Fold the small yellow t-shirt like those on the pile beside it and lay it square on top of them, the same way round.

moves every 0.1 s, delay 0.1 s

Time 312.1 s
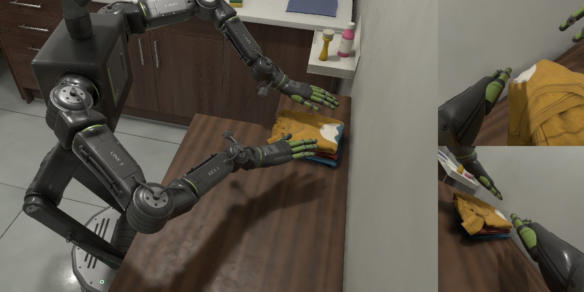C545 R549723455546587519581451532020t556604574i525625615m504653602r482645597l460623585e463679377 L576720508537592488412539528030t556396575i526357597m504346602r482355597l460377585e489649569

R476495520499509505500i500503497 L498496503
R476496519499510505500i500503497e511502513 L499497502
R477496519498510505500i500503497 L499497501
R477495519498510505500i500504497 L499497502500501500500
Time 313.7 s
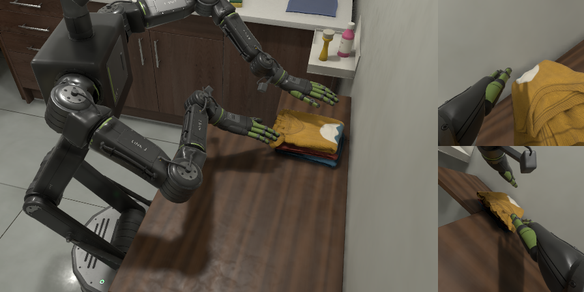C545 R522728480526596499596474495021t556604574i525627613m504653602r482645597l460623585e476690405 L576718510537592488413539529030t556396575i526357597m504346602r482355597l460377585e488647571

hold
hold
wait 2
R500499499 L499499499
hold
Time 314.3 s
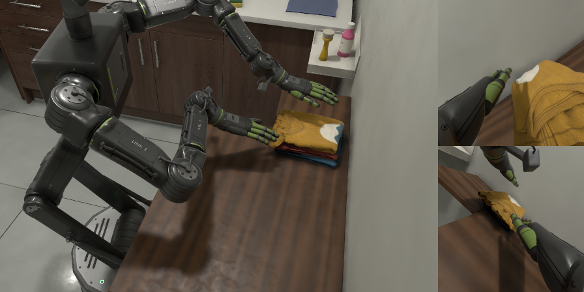C545 R522728480526596499596474495021t556604574i525627613m504653602r482645597l460623585e476690405 L576718510537592488413539529030t556396575i526357597m504346602r482355597l460377585e488647570

R499499499
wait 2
Ri501515486
hold
Ri501512489
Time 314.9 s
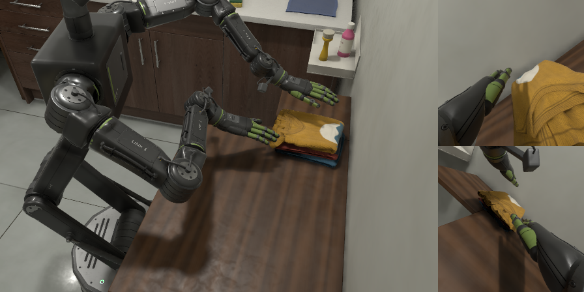C545 R522728480526596499596474495024t556604574i526633608m504653602r482645597l460623585e476690405 L576718510537592488413539529030t556396575i526357597m504346602r482355597l460377585e488647570

Ri501506494
Ri501504496
Ri500500499
Ri500500499
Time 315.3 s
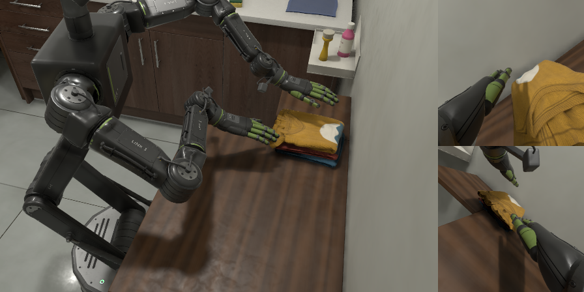C545 R522728480526596499596474495028t556604574i527641600m504653602r482645597l460623585e476690405 L576718510537592488413539529030t556396575i526357597m504346602r482355597l460377585e488647570

hold
Ri500505494
R499501499
R499504499
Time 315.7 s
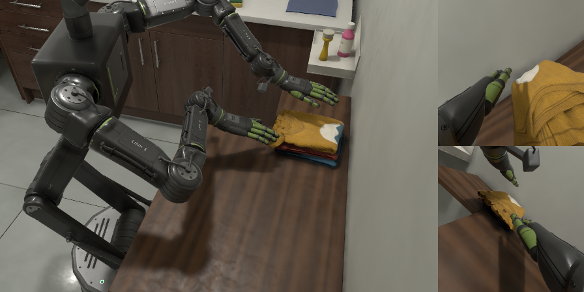C545 R522729480526596499596474495028t556604574i526641600m504653602r482645597l460623585e476690405 L576718510537592488413539529030t556396575i526357597m504346602r482355597l460377585e488647570

R499506499i500499500
R500507499i500499500
R500507499i500499500
R499506499i501505494
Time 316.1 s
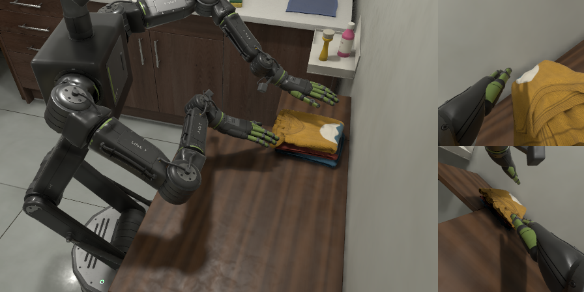C545 R523732480526596499596474495026t556604574i526638604m504653602r482645597l460623585e475691405 L576718510537592488413539529030t556396575i526357597m504346602r482355597l460377585e488647570

R499506499
R499507499e501500500
R499507499
R500506498
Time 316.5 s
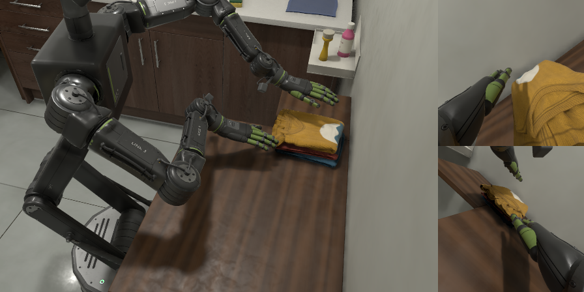C545 R523735480526596499596474495028t556604574i526641601m504653602r482645597l460623585e475692405 L576718510537592488412539529030t556396575i526357597m504346602r482355597l460377585e488647570

R500504500 L499498499
R500501503i500499500
R500500505i500503496
R501499505
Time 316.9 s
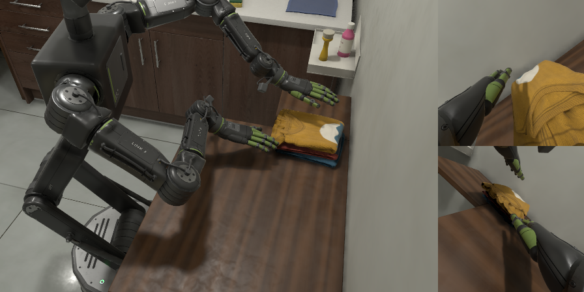C545 R523737481526596499596474495027t556604574i526639602m504653602r482645597l460623585e475693406 L576718510537592488413539529030t556396575i526357597m504346602r482355597l460377585e488647570

R501499505i501505494
R501499505i502504494
R501499505i501501498
R501499505i501501497
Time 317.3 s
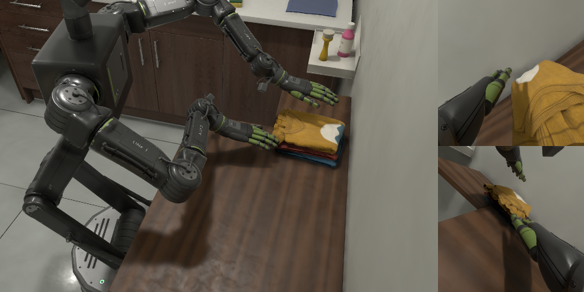C545 R524737483526596499596474495028t556604574i526642600m504653602r482645597l460623585e475693408 L576718510537592488413539529030t556396575i526357597m504346602r482355597l460377585e488647570

R501499504i501501496
R500500505i502505492
R500500505500499501500i502503492
R501499505i501502497
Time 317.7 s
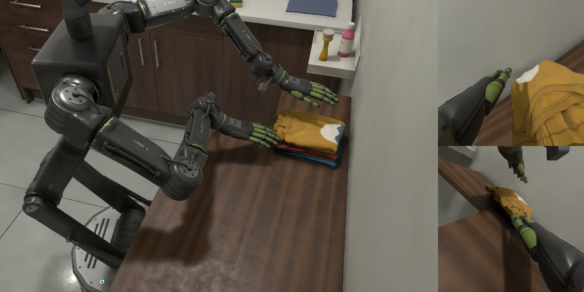C545 R524737485526597499596474495030t556604574i527645593m504653602r482645597l460623585e476693411 L576718510537592488413539529030t556396575i526357597m504346602r482355597l460377585e488647570

R501498505i500498503
R501499505
R501499504i499498504
R501499504
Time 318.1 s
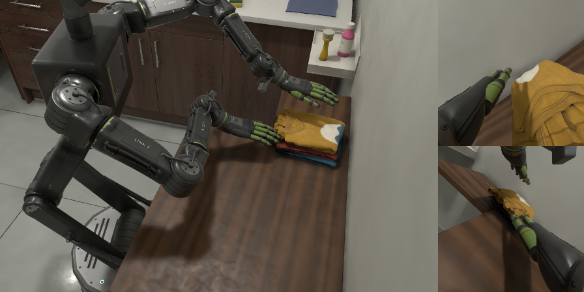C545 R525737488526597499597474496029t556604574i527643596m504653602r482645597l460623585e476693413 L576718510537592488413539529030t556396575i526357597m504346602r482355597l460377585e488647570

R501499505i500500501
R500499505500499500500
R500499504
hold
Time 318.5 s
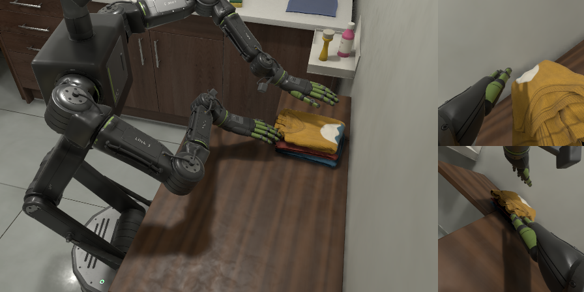C545 R526737490526597499597474496030t556604574i527644597m504653602r482645597l460623585e477694415 L576718510537592488413539529030t556396575i526357597m504346602r482355597l460377585e488647570

hold
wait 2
R499499498500501500500
R499499497500502500500
R499499497500502500500
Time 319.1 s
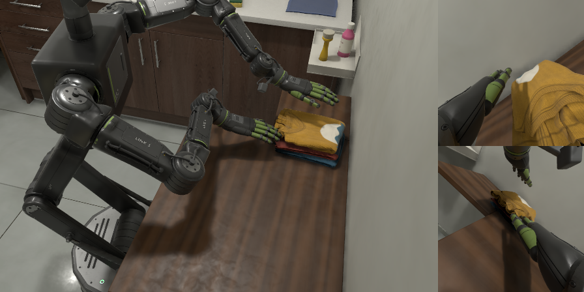C545 R526737489526597499596474495029t556604574i527644597m504653602r482645597l460623585e477694415 L576718510537592488413539529030t556396575i526357597m504346602r482355597l460377585e488647570

R499499497500502500500
R500499497500503500500
R500499497500503500500
R499499497500502500500
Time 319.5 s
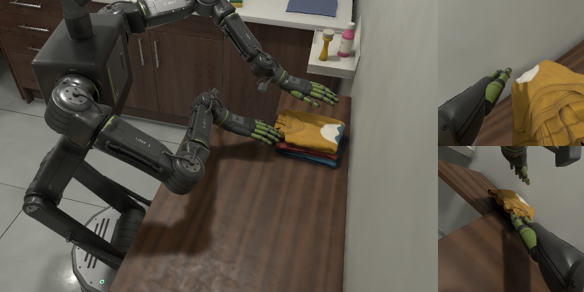C545 R526737488526597498596474491029t556604574i527644597m504653602r482645597l460623585e477694415 L576718510537592488413539529030t556396575i526357597m504346602r482355597l460377585e488647570

R499499497500502500500
R500499497500502500500e501497501
R500499497500502500500e501497501
R499499497500503500500e501499501
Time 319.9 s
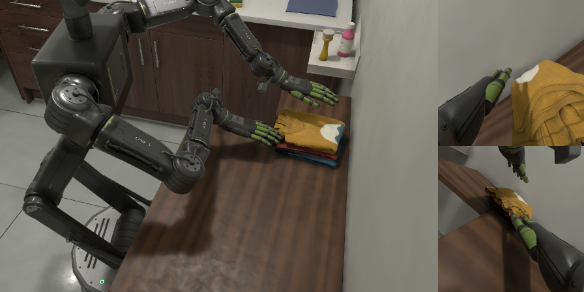C545 R527737487526597497596474488029t556604574i527643597m504653602r482645597l460623585e477693416 L576717510537592488413539529030t556396575i526357597m504346602r482355597l460377585e488647570

R499500497
R499499497500502499500
R499498497500502499500
R498495498
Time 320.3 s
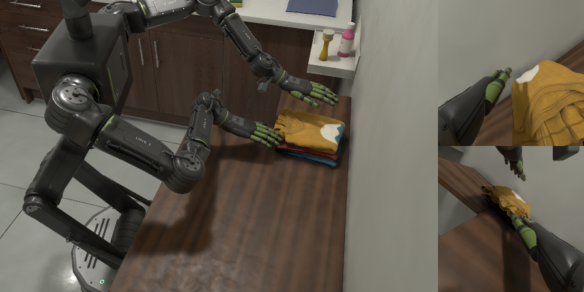C545 R527737486526596496595474485029t556604574i527643597m504653602r482645597l460623585e477694416 L576718510537592488413539529030t556396575i526357597m504346602r482355597l460377585e488647570

R497492497500499500500
R496491497500498500500
R495491497500497500500
R495489496500497500500
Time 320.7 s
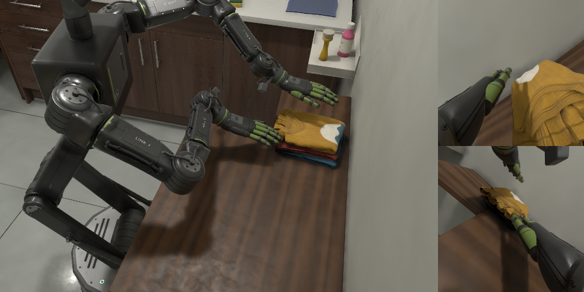C545 R525734485526596496596474488029t556604574i527643597m504653602r482645597l460623585e477693414 L576718510537592488413539529030t556396575i526357597m504346602r482355597l460377585e488647570

R495487495500497499500
R495486494500497498500
R495486494500496498500
R495487493500496498500
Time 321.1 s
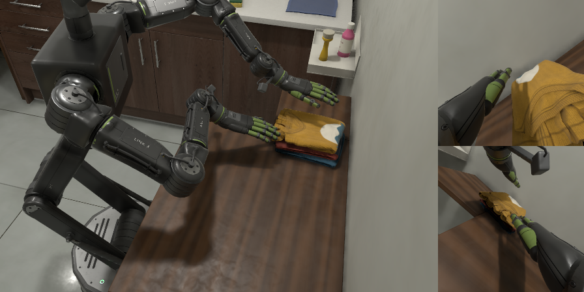C545 R524728483528596498596472493029t556604574i527643597m504653602r482645597l460623585e477691409 L576718510537592488413539529030t556396575i526357597m504346602r482355597l460377585e488647570

R494487493500497498500
R494486494500497499500
R495487495500497499500e501491491
R497492496500498499500
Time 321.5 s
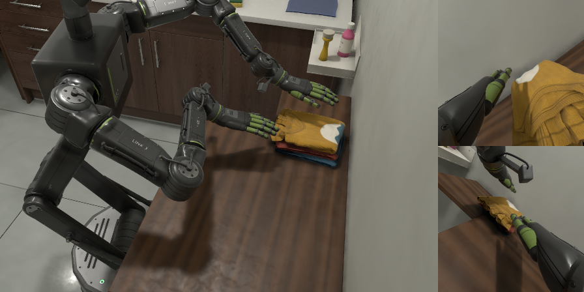C545 R522723481531595499595469497029t556604574i527643597m504653602r482645597l460623585e477688405 L576718510537592488413539529030t556396575i526357597m504346602r482355597l460377585e488647570

hold
hold
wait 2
R509498504500499501500
R519498508500498502500
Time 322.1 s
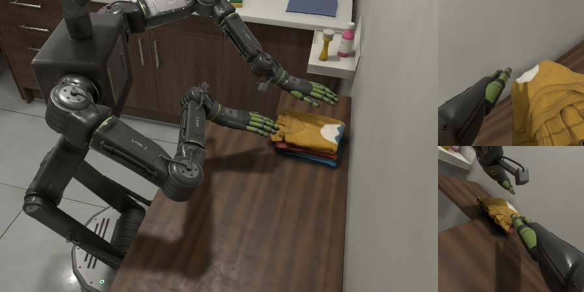C545 R522722481531595499595469498029t556604574i527643597m504653602r482645597l460623585e477687405 L576718510537592488413539529030t556396575i526357597m504346602r482355597l460377585e488647570

R523498509500498503500
R524498509500499503500
R523497509500499502500
R523497508500498502500e507491511
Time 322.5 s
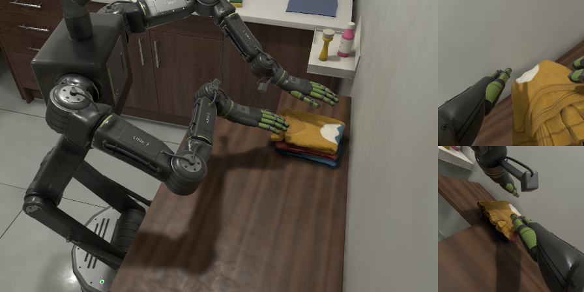C545 R533722485526597500597474500029t556604574i527643597m504653602r482645597l460623585e480685410 L576718510537592488413539529030t556396575i526357597m504346602r482355597l460377585e488647570

R522497509501498503500e507491511
R521499508501499502500e506494513
R516505508500499501500
R511511507500499501500
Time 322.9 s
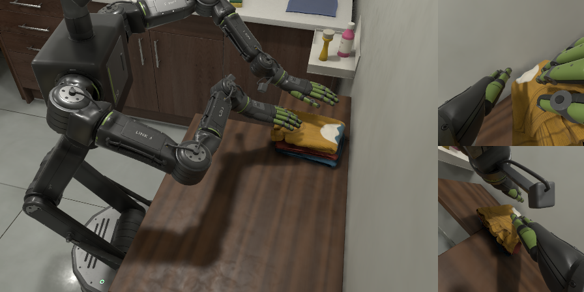C545 R543722489523597501597477503029t556604574i527643597m504653602r482645597l460623585e482682415 L576718510537592488413539529030t556396575i526357597m504346602r482355597l460377585e488647570

R508514507
R507515507500500501500
R504513504
R501511501
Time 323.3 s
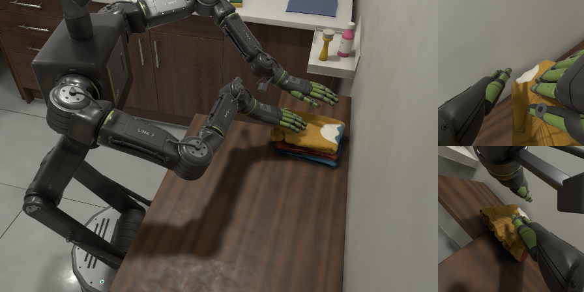C545 R547729492520598500598480503029t556604574i527643597m504653602r482645597l460623585e482684420 L576718510537592488413539529030t556396575i526357597m504346602r482355597l460377585e488647570

R499510498
R498509498
R499509499
R499509499
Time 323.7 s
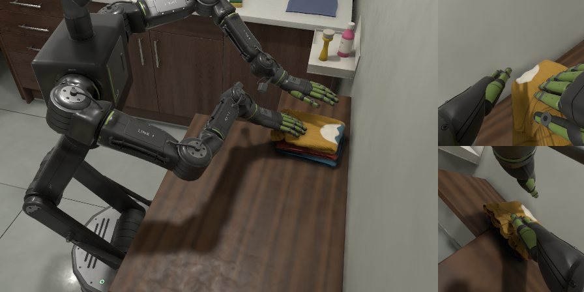C545 R547733492521598500598479503030t556604574i527643597m504653602r482645597l460623585e481687420 L576718510537592488413539529030t556396575i526357597m504346602r482355597l460377585e488647570

R497506499
R496503499r501500501
R495502499
R494502499m501497504
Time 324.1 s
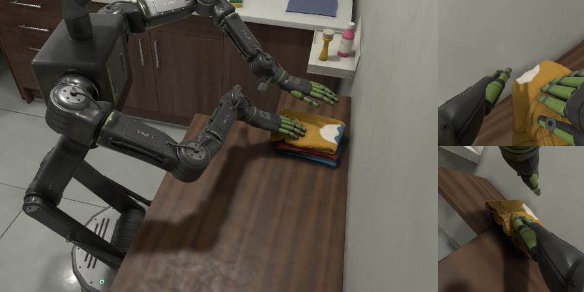C545 R546735493522598501598478503031t556604574i527644596m504655599r482646596l460623585e481688420 L576718510537592488413539529030t556396575i526357597m504346602r482355597l460377585e488647570

R493501499r501498503
R493501499m501496505
R493501499m501496505
R493501499m500495506r500499501
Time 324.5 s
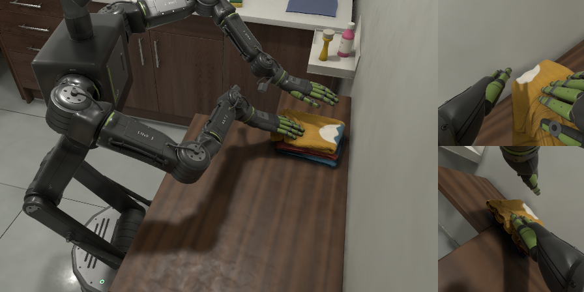C545 R544735492522598501598478503031t556604574i527644596m505655600r483646596l460623585e480688419 L576718510537592488413539529030t556396575i526357597m504346602r482355597l460377585e488647570

R494501499
R494501499m500495506
R493502499m500495506r499500499e500498499
R493502499r499500499
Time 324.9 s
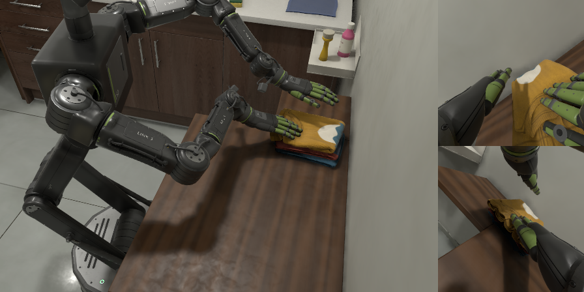C545 R543735492522598501598478503030t556604574i527644597m505655601r483645598l460623585e480688419 L576718510537592488413539529030t556396575i526357597m504346602r482355597l460377585e488647570

R493501499m500494506r499500499
R493502499r499500498
Rr499500497
Rr499501496
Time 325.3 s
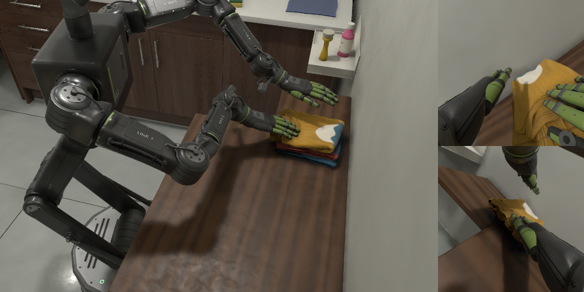C545 R541735492522598500597478504030t556604574i527644597m504654601r483645598l460623585e480688418 L576718510537592488413539529030t556396575i526357597m504346602r482355597l460377585e488647570

R497501499r499502494
Rm500494506r499500498
hold
Rm500494507r500498504
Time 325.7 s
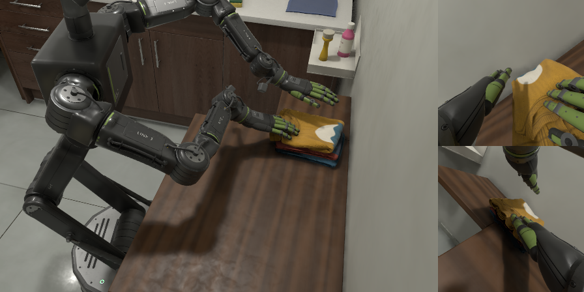C545 R541735492522598500598478503030t556604574i527644597m504654601r482646593l460623585e480688418 L576718510537592488413539529030t556396575i526357597m504346602r482355597l460377585e488647570

Rr501498504
Rr501498505
Rr501497505
Rm500493507r501499503
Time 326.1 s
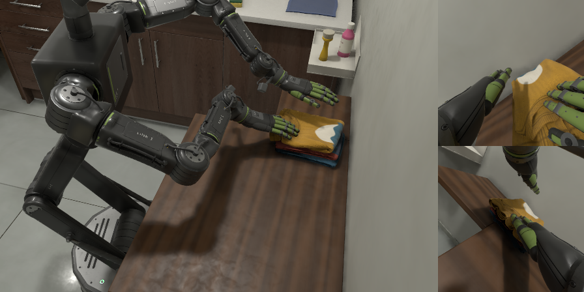C545 R541735492522598500597478503030t556604574i527644597m505654602r482645597l460623585e480688418 L576718510537592488413539529030t556396575i526357597m504346602r482355597l460377585e488647570

hold
hold
Rr500498502
hold
Rr500499501
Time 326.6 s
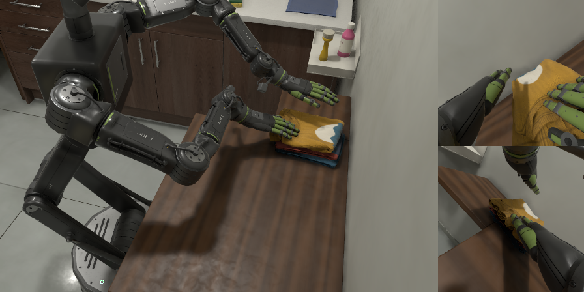C545 R541735492522597500597478503029t556604574i527643597m505653602r483645598l460623585e480688418 L576718510537592488413539529030t556396575i526357597m504346602r482355597l460377585e488647570

Rm499494506
hold
hold
Rm500495506
Rr500498501
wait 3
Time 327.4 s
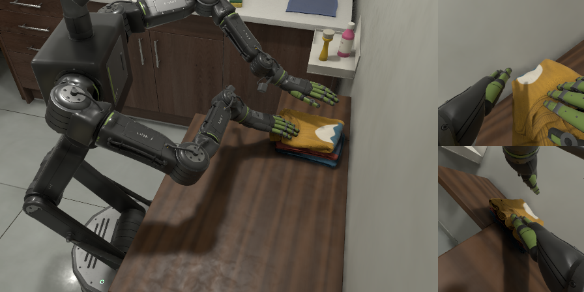C545 R541735492522598500597478503030t556604574i527643597m504653602r482645597l460623585e480688418 L576718510537592488413539529030t556396575i526357597m504346602r482355597l460377585e488647570

hold
hold
hold
Rr500499502
Rm500494505
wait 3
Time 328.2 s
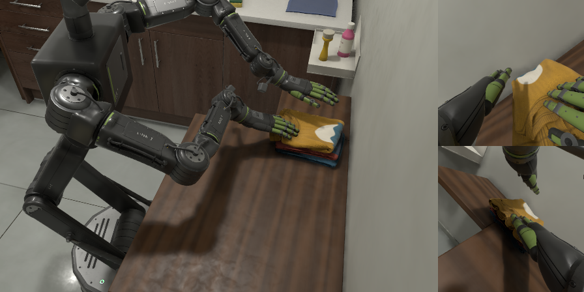C545 R541735492522598500597478503029t556604574i527643597m504653602r482645597l460623585e480688418 L576718510537592488413539529030t556396575i526357597m504346602r482355597l460377585e488647570

hold
Rm500495506
hold
hold
Rr500498502
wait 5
Rr500499502
Rm500495505
hold
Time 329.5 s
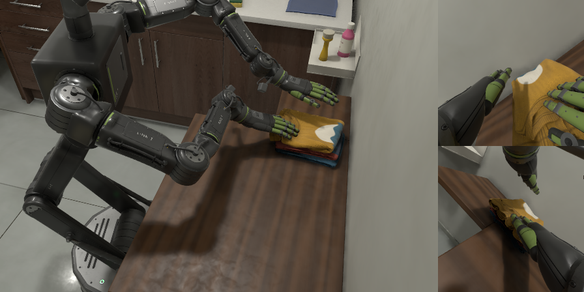C545 R541735492522597500597478503029t556604574i527643597m504653602r482645597l460623585e480688418 L576718510537592488413539529030t556396575i526357597m504346602r482355597l460377585e488647570

hold
Rr500499500
Rm500496505
Rr500499501
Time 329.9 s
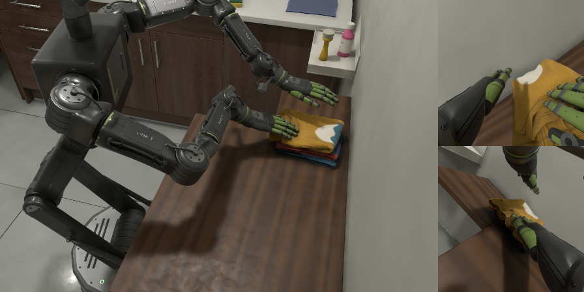C545 R541735492522598500597478503029t556604574i527643597m504653602r482645597l460623585e480688418 L576718510537592488413539529030t556396575i526357597m504346602r482355597l460377585e488647570

hold
Rr500498502
Rr500498502
hold
Rr500498502
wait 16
Rr500499503
hold
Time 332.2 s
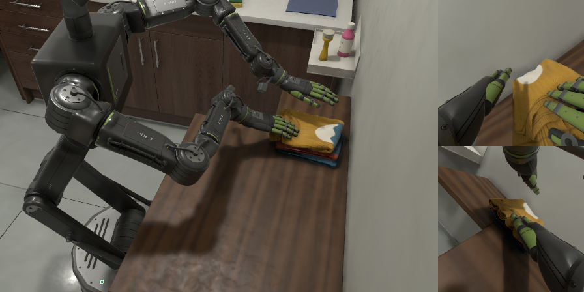C545 R541735492522597500597478503030t556604574i527643597m504653602r482645597l460623585e480688418 L576718510537592488413539529030t556396575i526357597m504346602r482355597l460377585e488647570

hold
hold
Rm501495504
hold
hold
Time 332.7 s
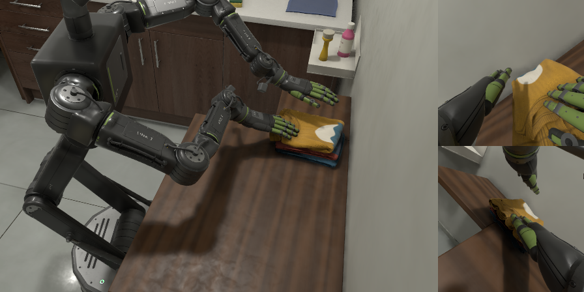C545 R541735492522597500597478503029t556604574i527643597m504653602r482645598l460623585e480688418 L576718510537592488413539529030t556396575i526357597m504346602r482355597l460377585e488647570

hold
R498500499 L498498500500501500500
R498495499500500501500m500495505 L497495506500502500500
R499490499m500495506 L496491513500503500500
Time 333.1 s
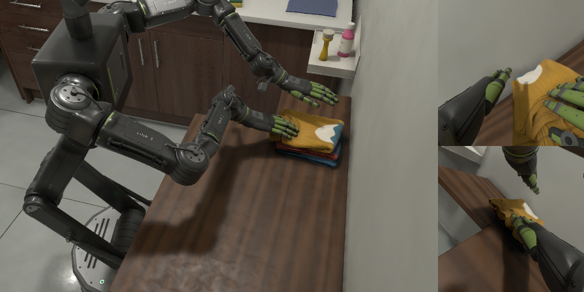C545 R541734492522597500597478503029t556604574i527643597m505652603r482645598l460623585e480688418 L575717511537592487413539530030t556396575i526357597m504346602r482355597l460377585e488647572

R500486499r499499501 L496489517500504500500
R499485500501500500500r500500499 L495489518500504500500
R499484500m500503497r500501498 L495489517500504500500
R502485498500500499500m500505495 L495490516500504500500
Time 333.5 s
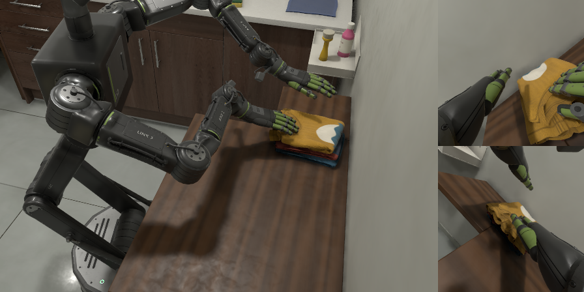C545 R541729493522598501597478503027t556604574i527643597m505649607r482644599l460623585e481686418 L574713518536592485415539535030t556396575i526357597m504346602r482355597l460377585e484643578

R514490492500499496500 L496490517500504500500
R525497487500498494500e501495493 L495490518500505500500
R530500484500498493500e501495494 L495489518500505500500
R530499484500498493500e500497495 L495489518500505500500
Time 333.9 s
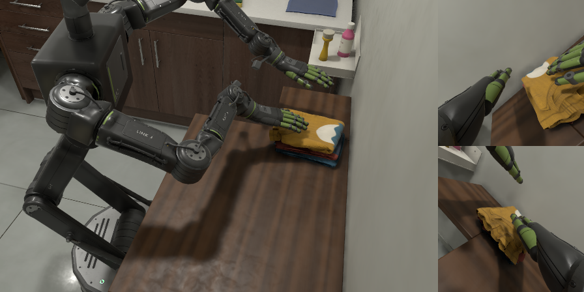C545 R551727488529596501595471506029t556604574i527643597m505653602r482644598l460623585e481684415 L572709526535592483418539541030t556396575i526357597m504346602r482355597l460377585e480640584

R530498484500498493500e500498496 L495489519500505500500
R529500485500498493500e500499498 L495490517500505500500
R523505488500499494500 L496493510
R517510491500500495500
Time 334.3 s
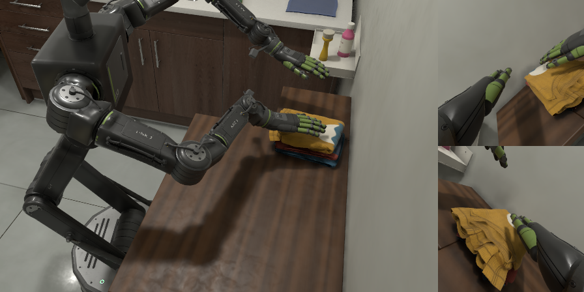C545 R564727482538592501592462508029t556604574i527643597m505653602r482644597l460623585e481683414 L571705533534592480421540546030t556396575i526357597m504346602r482355597l460377585e476636587

R515514492501500496500 L499499499
R514513493501500497500
R508510495500500498500
R502508498
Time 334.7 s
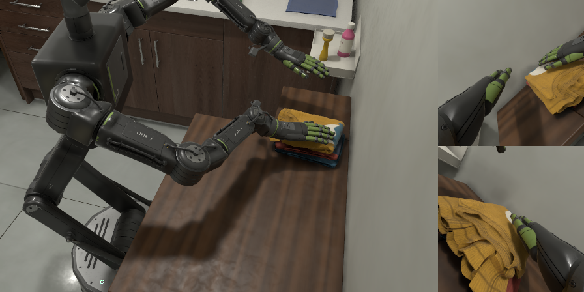C545 R570733480542591502590458508029t556604574i527643597m505653602r482644597l460623585e481686416 L571705533534592480420539546030t556396575i526357597m504346602r482355597l460377585e476636587

R499507499
R498507499
R499508499500500501500
R499508499
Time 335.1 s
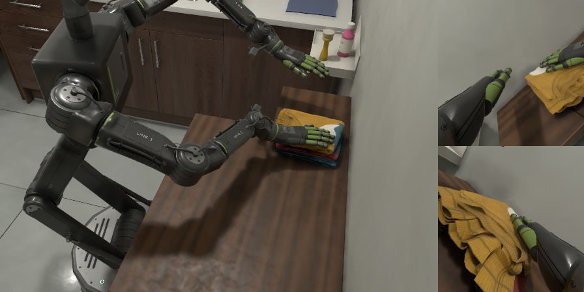C545 R570737480541591502591459508029t556604574i527643597m505653602r482645597l460623585e480688417 L571705533534592480420539546030t556396575i526357597m504346602r482355597l460377585e476636587

R499507499
R499507499
R499505499
R499503499500500501500
